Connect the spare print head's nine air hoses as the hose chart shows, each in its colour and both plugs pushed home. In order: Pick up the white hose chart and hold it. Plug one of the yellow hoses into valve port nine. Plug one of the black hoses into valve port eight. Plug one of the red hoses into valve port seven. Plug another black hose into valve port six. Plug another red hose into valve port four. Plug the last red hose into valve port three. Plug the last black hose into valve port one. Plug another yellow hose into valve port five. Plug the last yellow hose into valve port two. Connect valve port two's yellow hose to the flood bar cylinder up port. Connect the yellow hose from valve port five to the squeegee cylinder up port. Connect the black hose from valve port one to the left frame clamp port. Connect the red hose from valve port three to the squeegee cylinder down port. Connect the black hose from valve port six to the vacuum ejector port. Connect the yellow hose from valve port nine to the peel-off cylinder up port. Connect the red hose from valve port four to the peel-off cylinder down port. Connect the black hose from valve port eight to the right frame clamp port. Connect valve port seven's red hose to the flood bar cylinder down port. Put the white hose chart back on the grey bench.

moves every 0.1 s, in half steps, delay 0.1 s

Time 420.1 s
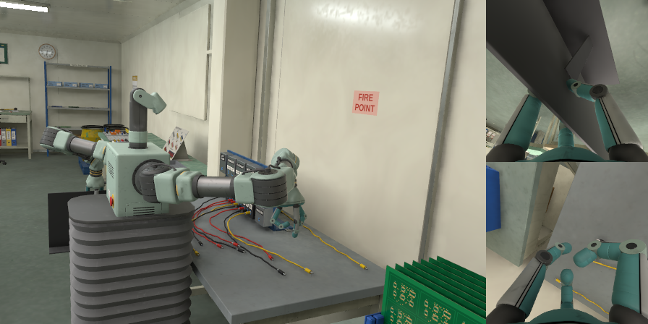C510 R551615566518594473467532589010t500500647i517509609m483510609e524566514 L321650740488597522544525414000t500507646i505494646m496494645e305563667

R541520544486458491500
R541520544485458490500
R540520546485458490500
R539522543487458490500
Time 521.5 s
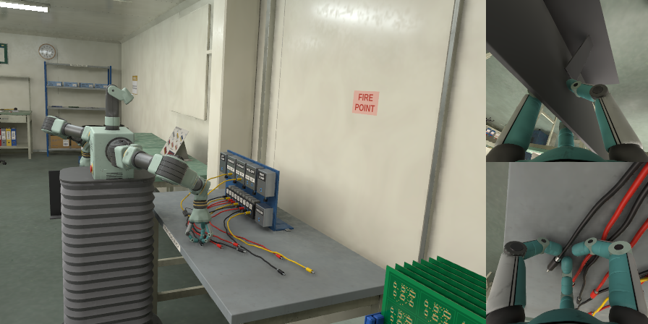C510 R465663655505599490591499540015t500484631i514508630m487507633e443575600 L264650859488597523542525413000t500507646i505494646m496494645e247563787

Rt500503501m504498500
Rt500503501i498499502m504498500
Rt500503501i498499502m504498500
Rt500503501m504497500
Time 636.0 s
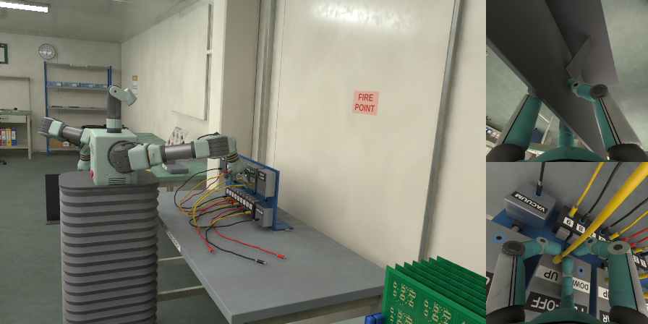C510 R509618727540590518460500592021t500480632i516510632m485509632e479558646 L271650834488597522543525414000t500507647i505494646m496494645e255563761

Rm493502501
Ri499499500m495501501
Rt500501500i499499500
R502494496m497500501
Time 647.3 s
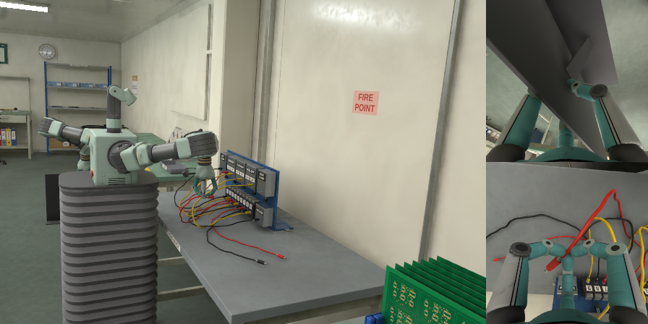C510 R465619675504600500499500600007t500489632i511508631m492506632e469551606 L271650834488597522543525414000t500507647i505494646m496494645e255563762

R469464558502454501500
R473464563500454500500
R477464569500454500500
R488466583500454500500
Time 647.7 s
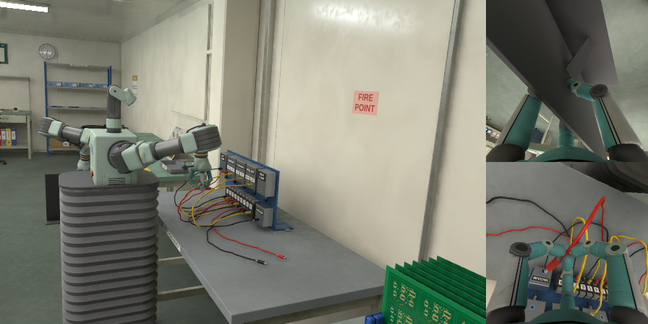C510 R460613686503600501472500596007t500489632i511508631m492506632e471546616 L271650834488597522543525414000t500507647i505494646m496494645e255563762

R503468594503456499500
R526474605503464499500
R549482609503472499500
R570492605
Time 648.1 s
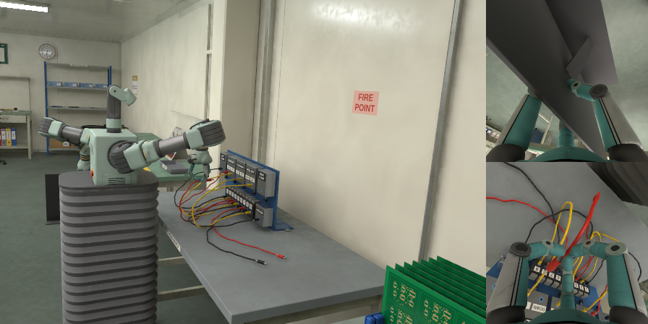C510 R460607702503600502449500586007t500489632i511508631m492506632e474543632 L271650834488597522543525414000t500507647i505494646m496494645e255563762

R582500600500492500500t500504498i497497498m505496497
R588506591t500505497i496496497m506495496
R587512582t500506497i495495496m507495495
R579518567503500499500t500507496i493495495m508494494
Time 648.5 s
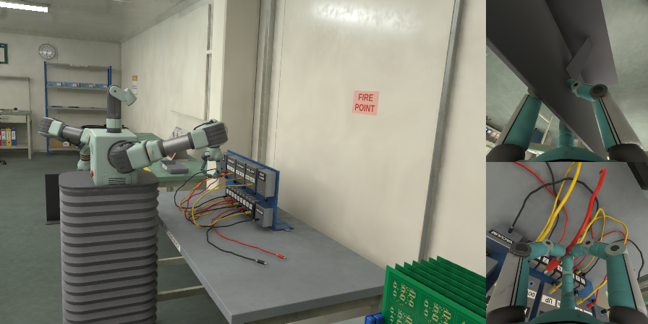C510 R473607720503600502442500582007t500489632i511508631m493506632e475547649 L271650834488597522543525414000t500507647i505494646m496494645e255563761

R571524551t500508495i492494494m509494493
R565530537m509493492
R562536529
R553536523
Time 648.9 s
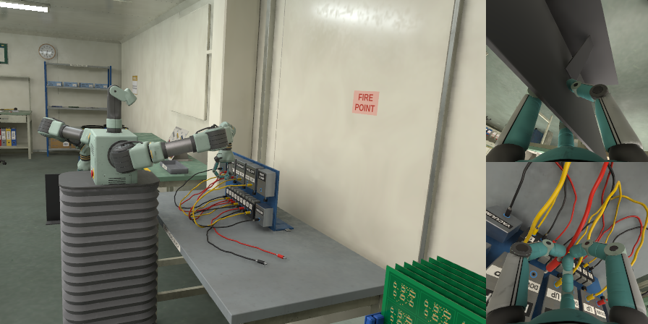C510 R486611731502600502442500581005t500489632i510507631m493506632e476553659 L271650834488597522543525414000t500507647i505494646m496494645e255563761

R545534517t500507496i494495496m508494494
R529522509t500504498i498497498m505496497
Ri499498499m504496497
Rm504496497
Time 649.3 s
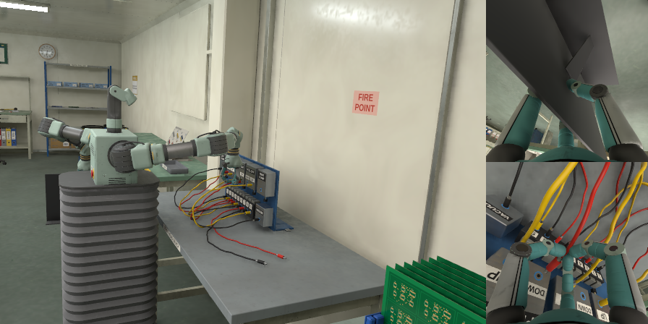C510 R494617735502600502442499582005t500489632i510507631m493506632e476559665 L271650834488597522543525414000t500507647i505494646m496494645e255563761

hold
hold
hold
R505496498498500499500
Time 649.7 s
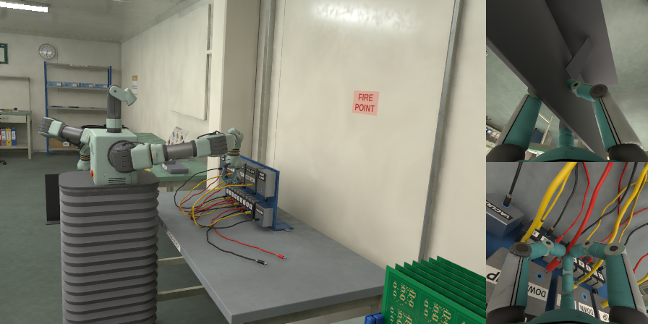C510 R494618735503600503442500582006t500489632i510507631m493506632e476559665 L271650834488597522543525414000t500507647i505494646m496494645e255563761

R511496501
R514494502
R514494502498502499500
R513496501
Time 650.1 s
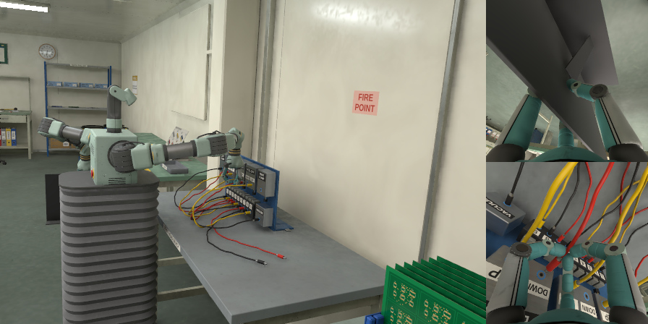C510 R496618736503600502442500582006t500489632i510508631m493506632e476559666 L271650834488597522543525414000t500507647i505494646m496494645e255563761

R511498501
R510500502
R510502502
R507502503
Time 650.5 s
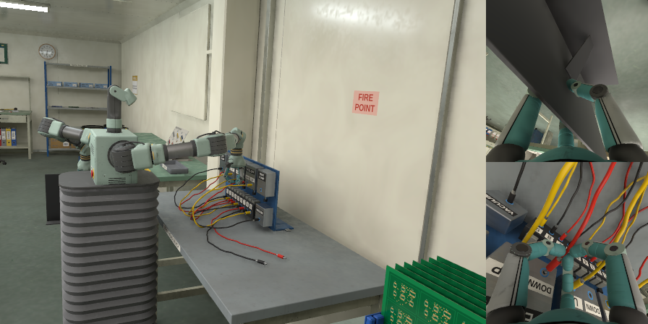C510 R498617737503600501443501582006t500489632i510508631m493506632e475560668 L271650834488597522543525414000t500507647i505494646m496494645e255563761

R508500502
R506498501
R507496499501500498500
R506494496504500491500i498497498
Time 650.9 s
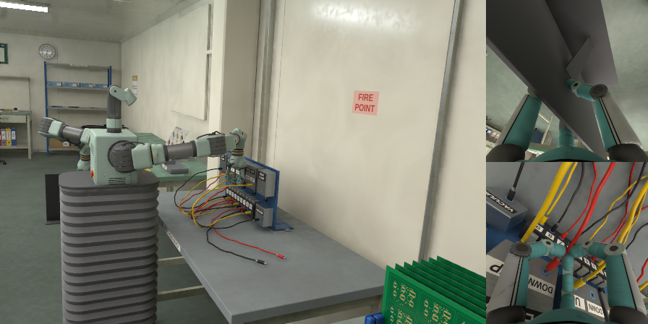C510 R499618738503600501443501582006t500489632i510508631m493506632e475561670 L271650834488597522543525414000t500507647i505494646m496494645e255563761

R508494497508500484500t500506497i497496497m505495496
R508494497510500478500i496496497m507495495
R507494499511500476500t500507496i494495496m508494494
Rt500508495i493494495m509493493
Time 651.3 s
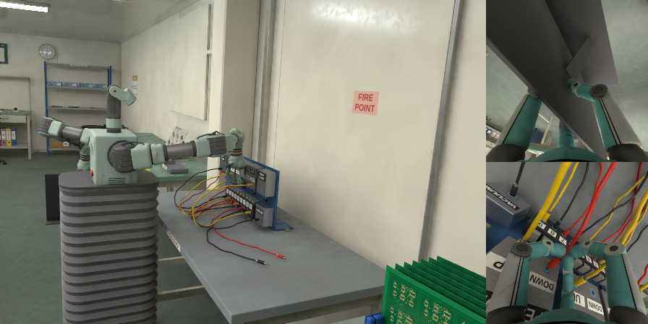C510 R500618738511599504443503582005t500490633i510508631m493506632e475560667 L271650834488597522543525414000t500507647i505494646m496494645e255563761

Rt500509494i492494494m510492492
R506496496502500496500
R506496496
hold
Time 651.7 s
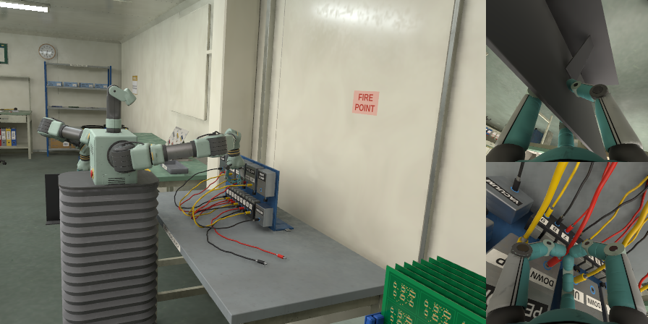C510 R501617738518598507443504582005t500490633i510507631m493506632e476560665 L271650834488597522543525414000t500507647i505494646m496494645e255563761

hold
R505496494507500485500t500513491i487490489m515489486
R508496493513500473500t500518486i481487482m521486478
R508498493518500462500
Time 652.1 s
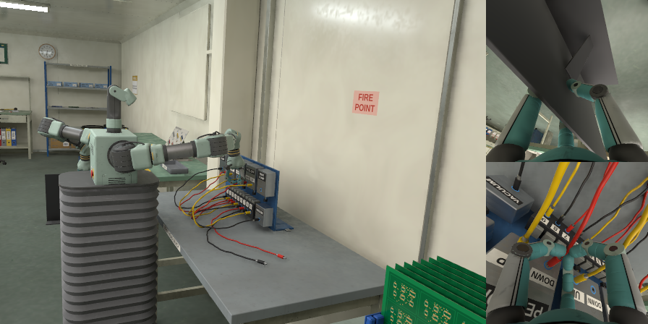C510 R501618738521597509443505582004t500490632i509507631m494506632e477560662 L271650834488597522543525414000t500507647i505494646m496494645e255563761

R508496493518500462500i481487482m521485478
R511496496515500472500t500518486
R512496499
R514496502
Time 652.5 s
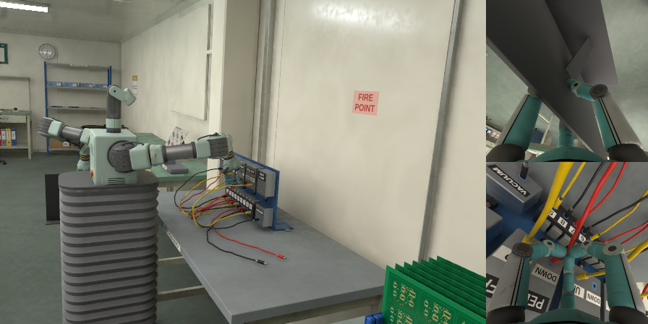C510 R502617738538591517444508582003t500491632i509506630m495506632e478561657 L271650834488597522543525414000t500507647i505494646m496494645e255563761

R516494503
R521494503
R521494503
R521496503i481487482
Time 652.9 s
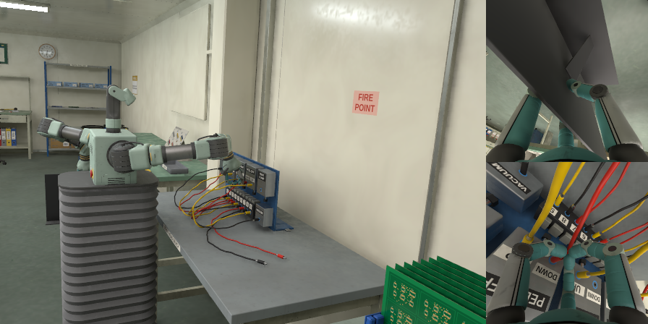C510 R502617738540590518444508582003t500491632i509507630m496507632e478561657 L271650834488597522544525414000t500507647i505494646m496494645e255563761

Ri481488483m517485480
Rm516485481
Rt500515488i484489486m514487484
Rm514486484
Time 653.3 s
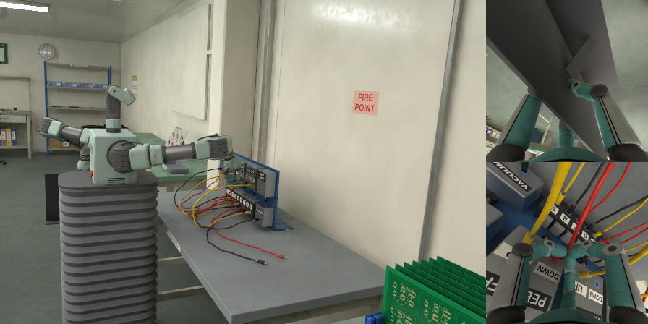C510 R504617739540590518444508583002t500491632i509507630m498507631e478561657 L271650834488597522543525414000t500507647i505494646m496494645e255563761

Rt500516488i483489485m515486483
Rt500517487m515486482
R510498498t500514489i484490487m514488485
R505498498t500505494i493495494m503495493
R503498497t500493499i504501500m491502500
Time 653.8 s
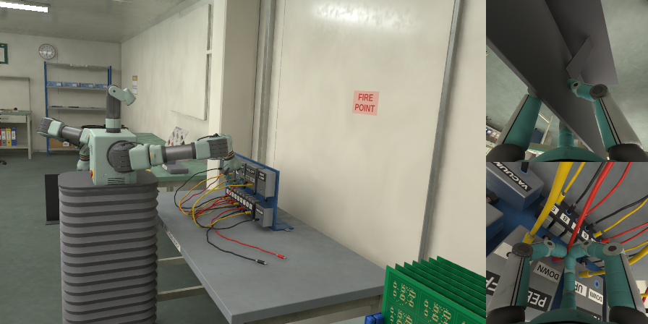C510 R504617739540590518444508583002t500491632i509506630m498507631e478561657 L271650834488597522543525414000t500507647i505494646m496494645e255563761

Rt500490500i508504502m486505501
R503496497t500489501i509505504m484506503
R502498496t500494502i508504504m488502503
R498498495500500500500t500498501m495500502 L500490496
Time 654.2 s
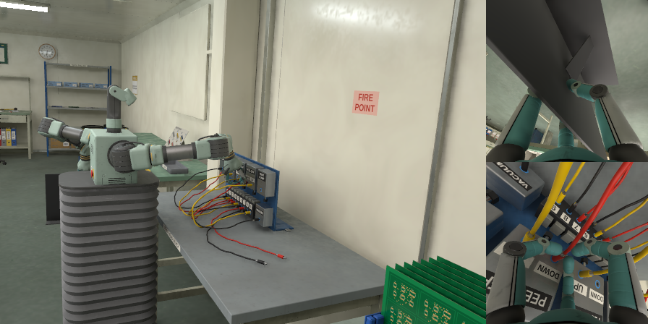C510 R504617739541589518444508583019t500481632i515509631m487510631e478561657 L271650834488597522543525414000t500507647i505494646m496494645e255563761

Rt500501500i501500500m499499500
Ri499499500
hold
Ri498499499m501500500
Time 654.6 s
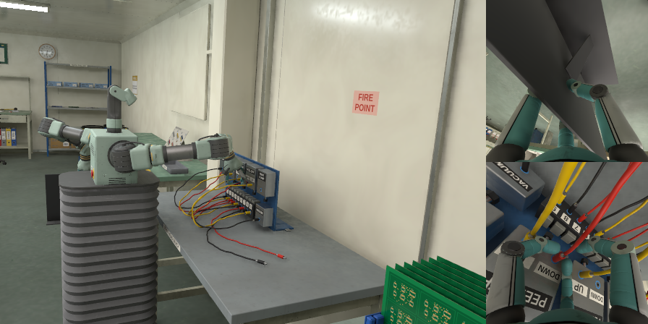C510 R504617739541589518444509583026t500480633i519511633m482510633e478561657 L271650834488597522543525414000t500507647i505494646m496494645e255563761

R499494497
R492480494
R481460489t500495500i504502500m496502500
R464444479499500506500i505503500
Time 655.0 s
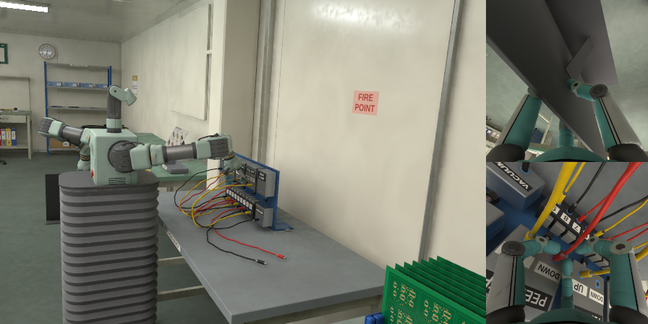C510 R503616739541590518444509583024t500480632i518510632m482510632e478559657 L271650834488597522543525414000t500507647i505494646m496494645e255563761

R447436471499502513500i504502500
R432430457498502519500
R425428443498506523500
R441438418497514525500
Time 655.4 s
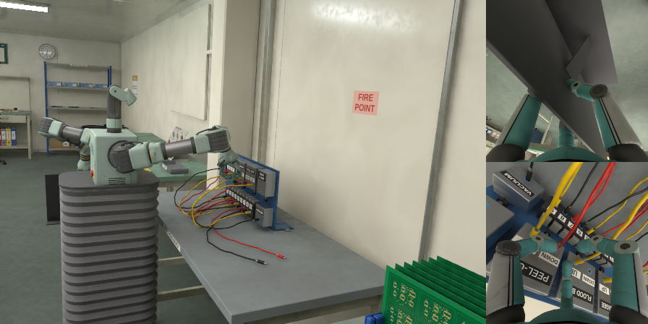C510 R496607735536592517445506583033t500475632i522512632m479512632e476552654 L271650834488597522543525414000t500507647i505494646m496494645e255563761

R466452392498522523500
R496472375497528516500
R518486367497534512500
R532496365497536507500
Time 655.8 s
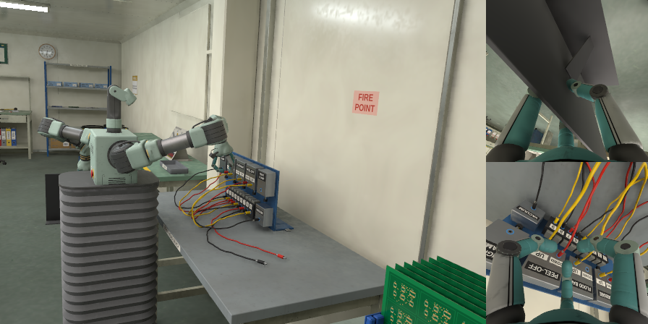C510 R488598719526596513453500588034t500475632i522512632m478512632e474543640 L271650834488597522543525414000t500507647i505494646m496494645e255563761

R536498365498536508500
R540498366499536506500
R542498367497536505500
R544498368497538505500
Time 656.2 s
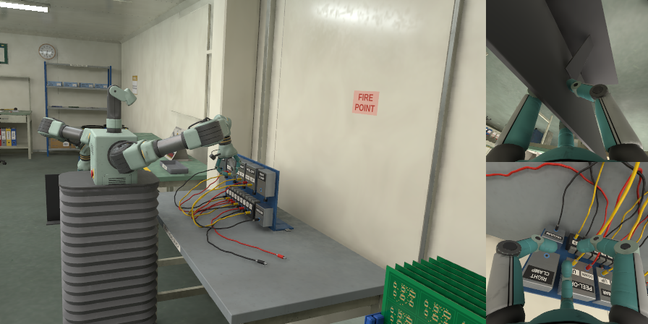C510 R494598696524597507473499596034t500475632i522512632m478512632e472543622 L271650834488597522543525414000t500507647i505494646m496494645e255563761

R544498368497538505500
R545500369499538506500
R545504369499536506500
R547512370499536506500
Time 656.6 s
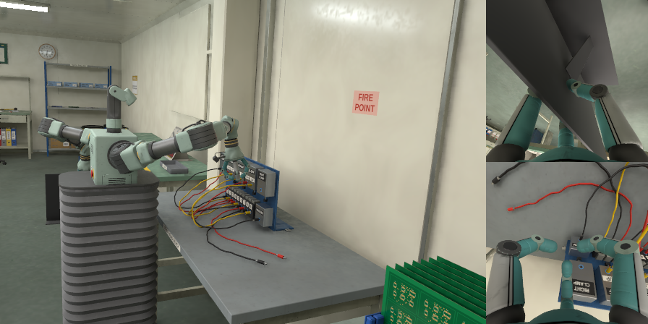C510 R502598671521598501498500600034t500475632i522512632m478512632e466546603 L271650834488597522543525414000t500507647i505494646m496494645e255563762

R546522372499536506500
R545536375500534504500
R543546379500534504500
R539560383500532504500
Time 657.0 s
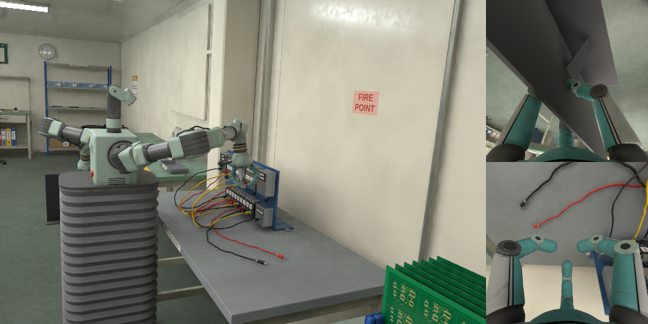C510 R509601652517598497516500599034t500475632i522512632m478512632e462550594 L271650834488597522543525414000t500507647i505494646m496494645e255563762

R537570387500532504500
R534580392501530503500
R534584399501528503500
R530586402501526503500
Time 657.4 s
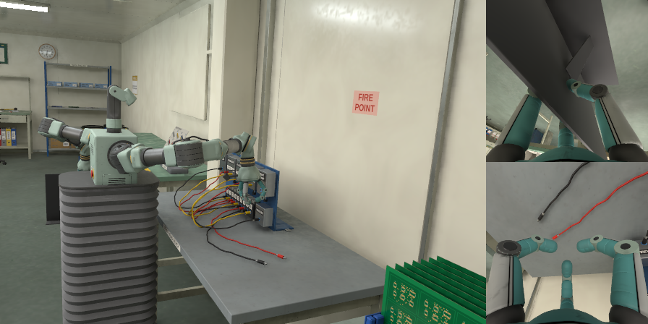C510 R516613633514599495535500594034t500475632i522512632m478512632e459558586 L271650834488597522543525414000t500507647i505494646m496494645e255563762

R529582408503524503500
R524570421502520501500
R518554438502516501500
R509532462500510500500
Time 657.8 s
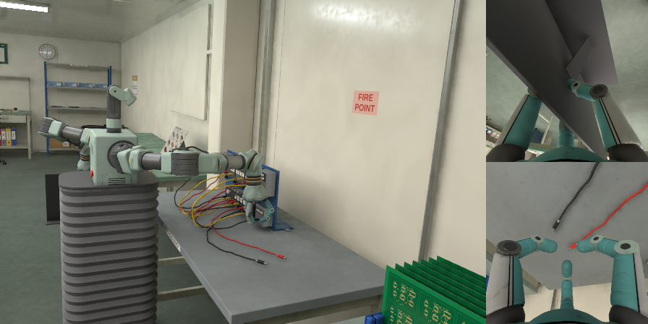C510 R522628616511599494549500587034t500475632i522512632m478512632e456567581 L271650834488597522543525414000t500507647i505494646m496494645e255563762

R504514482
hold
hold
hold
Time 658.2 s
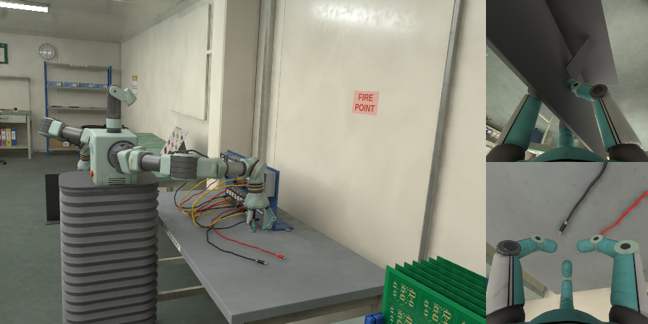C510 R523632613510599493552500585034t500475632i522512632m478512632e456567581 L271650834488597522543525414000t500507647i505494646m496494645e255563762

hold
R499518497
R498540499
R498572499
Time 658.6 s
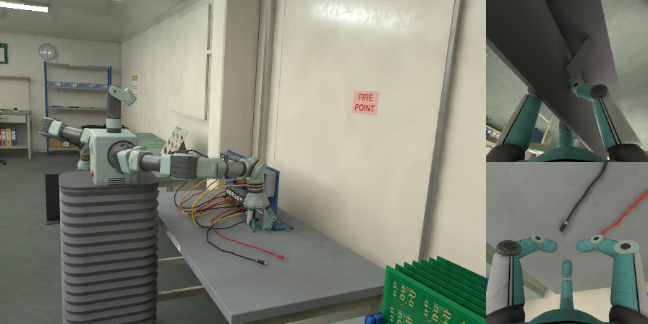C510 R523632613510599493552500585034t500475632i522512632m478512632e456568581 L271650834488597522543525414000t500507647i505494646m496494645e255563762

R497594501
R497608501
R497610501
R498594499e510526511
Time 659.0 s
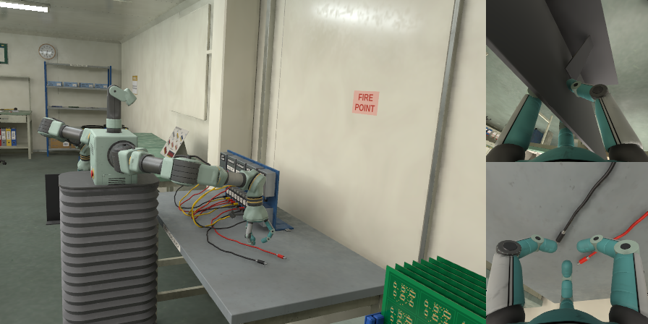C510 R522647614510599493552501585034t500475632i522512632m478512632e458573582 L271650834488597522543525414000t500507647i505494646m496494645e255563762

R497574497
R499552497
R499538497
R499524497
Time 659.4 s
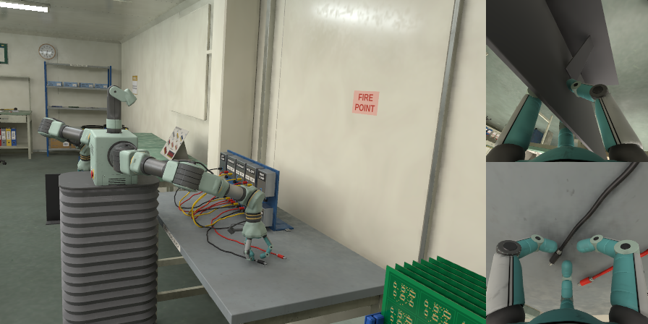C510 R522661614510599493552500585034t500475632i522512632m478512632e460577585 L271650834488597522543525414000t500507647i505494646m496494645e255563762

hold
Rt500505500i498500502m503498500
R499510493500500500500m504498500
Rm504498500
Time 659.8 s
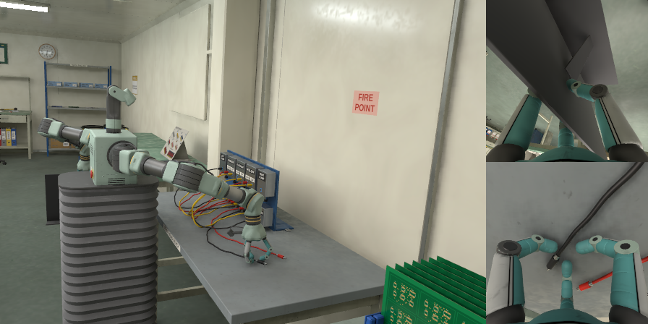C510 R522663615510599494552500585031t500476632i520511630m479512632e460578585 L271650834488597522544525414000t500507647i505494646m496494645e255563762

Rt500503501i498499503m504498500
Rm504498500
R501508494t500502501i499499503m504497500
Rt500503501i498499502m504497500
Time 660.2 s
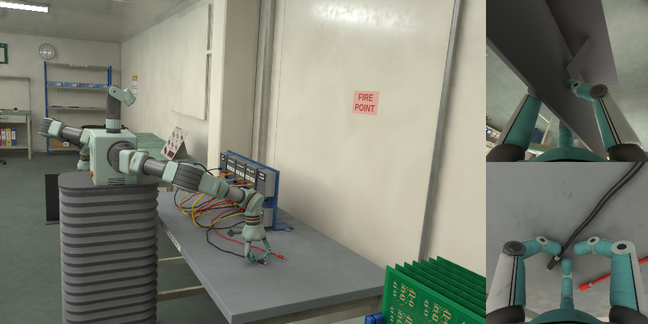C510 R522663615511599494552499585021t500482632i516510630m484509633e460578585 L271650834488597522543525414000t500507647i505494646m496494645e255563762

Rt500503501i498499502m504497500
Rt500503501i498499502m504498500
Rt500503501i498499502m505498500
Rt500503501i498499502m505498500
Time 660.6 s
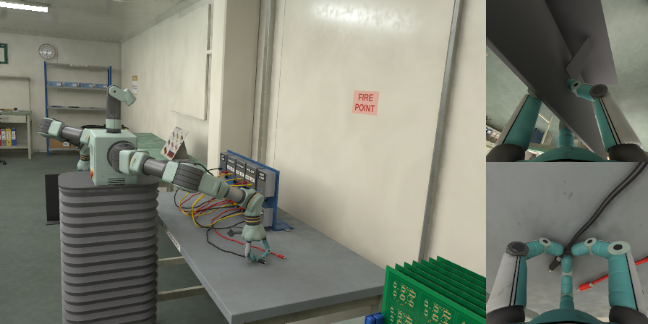C510 R522663615511599494552500585013t500485632i514508630m488506633e460578585 L271650834488597522543525414000t500507647i505494646m496494645e255563762

Rt500503501i498499502m504497500
Rt500504501i498498502m505497500
Rt500499500i497498501m505496499
Ri501500501m503497499
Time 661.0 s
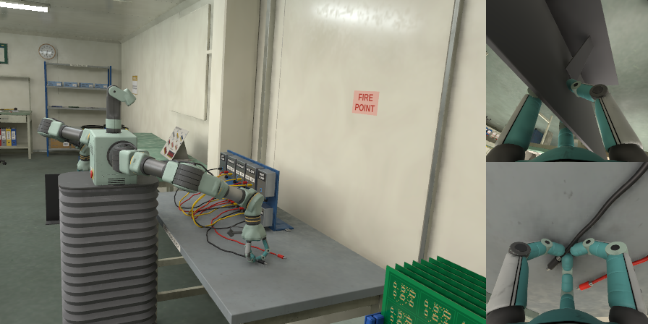C510 R522663615511599494552499585009t500488633i512507632m491506634e460578585 L271650834488597522544525414000t500507647i505494646m496494645e255563762

Rt500504498i496498498m506496496
Rt500508496i493497496m509495493
Rt500510494i490495493m512493490
Rt500509495
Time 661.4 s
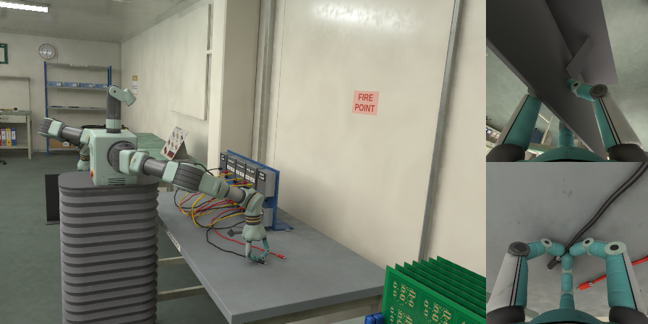C510 R522663615511599494552499585007t500488632i511506631m493505633e460578585 L271650834488597522543525414000t500507647i505494646m496494645e255563762

hold
Ri491495495m510493492
R500498496
R500490496
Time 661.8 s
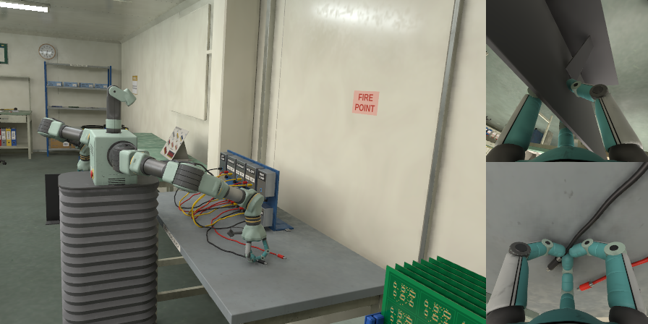C510 R522663614511599494552500585005t500488631i511506630m494505632e460578585 L271650834488597522543525414000t500507647i505494646m496494645e255563762

R498480495
R497470497t500507496i493495496m509494493
R496458500t500504497i497497498m506495495
R492450503t500504498i499497499m505496496
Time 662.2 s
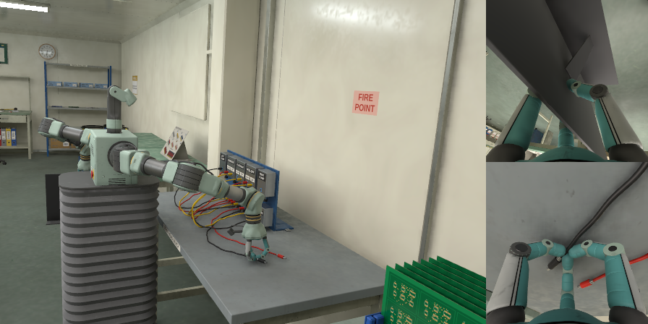C510 R522661614510599494552500585004t500489632i509507631m494505633e459577584 L271650834488597522543525414000t500507647i505494646m496494645e255563762

R489444504
R487442505
R490458502
hold
